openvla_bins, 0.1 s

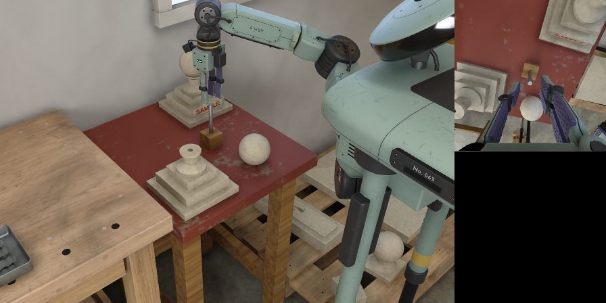R -49 -165 1417, 0 80 60, 57 -49 66, 38. Base. Camera 889, 0 -80 -60

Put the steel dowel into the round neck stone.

128 135 133 128 128 128 40 128 128 128
